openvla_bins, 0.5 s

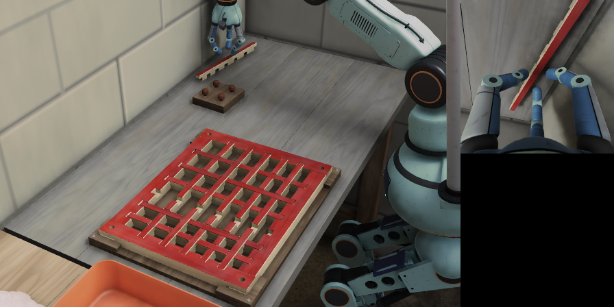R -9 -326 1909, 1 82 57, -79 -35 51, 34, tips 0 -25 147, 22 13 147, -21 12 147. Base. Camera 889, 0 -82 -58

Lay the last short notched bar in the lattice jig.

126 141 137 128 128 128 61 128 128 128 128 128 128 128 128 128 128 128 128
